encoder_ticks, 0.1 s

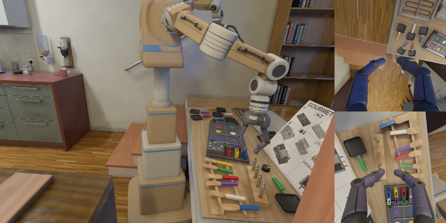R joints 25 70 -41 75 -76 -23 -62, 247 -601 156, -10 -15 -98, -84 54 1, 20, tips 0 -21 145, 0 16 145. L joints 132 18 -132 74 -77 45 -134, 454 279 501, 0 0 -100, 0 -100 0, 25, tips 0 23 146, 0 -19 146. Torso joints 750. Base. Camera -174 -1106 515, 18 92 -35, 98 -18 3
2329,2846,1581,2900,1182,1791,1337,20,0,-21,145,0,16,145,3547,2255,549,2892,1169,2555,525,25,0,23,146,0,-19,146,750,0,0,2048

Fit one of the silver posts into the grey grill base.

2416,2752,1529,2717,1229,1747,1165,14,0,-21,146,0,20,146,3548,2255,549,2893,1168,2555,525,29,0,23,146,0,-23,147,750,0,0,2048
